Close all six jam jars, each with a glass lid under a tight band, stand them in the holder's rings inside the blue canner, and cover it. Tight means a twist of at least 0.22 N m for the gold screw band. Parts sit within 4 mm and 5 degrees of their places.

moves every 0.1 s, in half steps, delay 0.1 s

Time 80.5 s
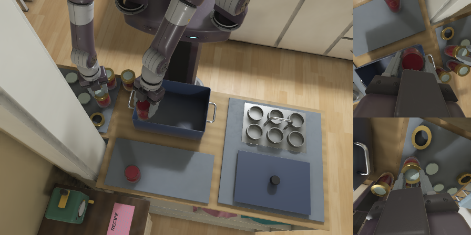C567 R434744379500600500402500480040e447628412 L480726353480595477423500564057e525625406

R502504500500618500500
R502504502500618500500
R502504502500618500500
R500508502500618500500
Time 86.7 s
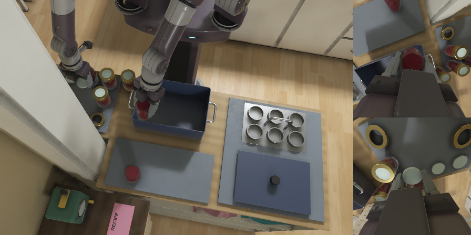C567 R418743389500600500403500524050e438627419 L480726353480595477423500564057e525625406

R507494509500474500500
hold
R502498502
hold
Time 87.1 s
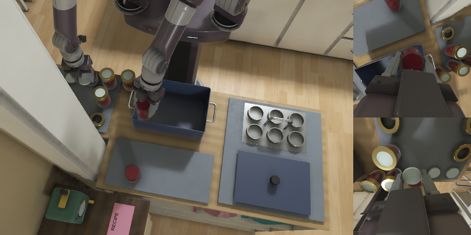C567 R419742391500600500400500498050e439625420 L480726353480595477423500564057e525625406

R501496510
R500498524
R501500538
R500500550
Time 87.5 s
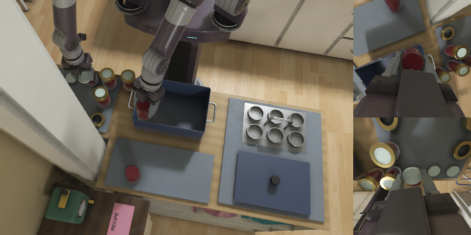C567 R419742394500600499400500498050e438624422 L480726353480595477423500564057e525625406

R500500552
R500504542
R502508528502500500500
R501512512
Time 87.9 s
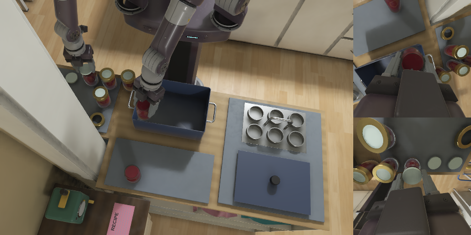C567 R419743403500600499400500498050e437623426 L480726353480595477423500564057e525625406

R502514504
R502512502
R502508502
R504506502
